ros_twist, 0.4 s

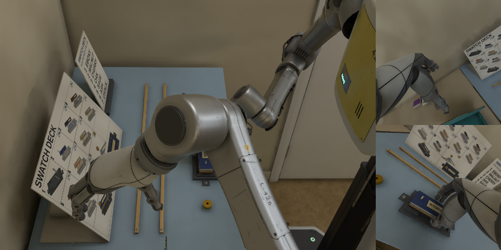R 430 -169 51, 3 1 -100, 100 -1 3, 53, tips 13 16 134, 26 85 136, 7 86 136, -11 45 65. L 617 301 479, 0 0 -100, -100 0 0, 104, tips 9 10 133, 25 -112 135, 6 -113 135, -11 -113 131. Base. Camera 527 689 1076, -3 -69 -73, -100 2 2

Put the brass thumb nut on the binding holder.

right_twist: {linear: {x: -0.002, y: 0.071, z: 0.088}, angular: {x: 0.00, y: 0.00, z: 0.11}}
right_gripper: {position: 0.045}
right_thumb: {thumb_x: 0.003, thumb_y: 0.015, thumb_z: 0.000}
right_index: {index_x: -0.002, index_y: -0.015, index_z: -0.001}
right_middle: {middle_x: 0.000, middle_y: -0.013, middle_z: 0.000}
right_ring: {ring_x: 0.000, ring_y: -0.006, ring_z: 0.010}
left_twist: {linear: {x: 0.000, y: 0.000, z: 0.000}, angular: {x: 0.00, y: 0.00, z: 0.00}}
left_gripper: {position: 0.104}
left_thumb: {thumb_x: 0.000, thumb_y: 0.000, thumb_z: 0.000}
left_index: {index_x: 0.000, index_y: 0.000, index_z: 0.000}
left_middle: {middle_x: 0.000, middle_y: 0.000, middle_z: 0.000}
left_ring: {ring_x: 0.000, ring_y: 0.000, ring_z: 0.000}
cmd_vel: {linear: {x: 0.000, y: 0.000}, angular: {z: 0.000}}
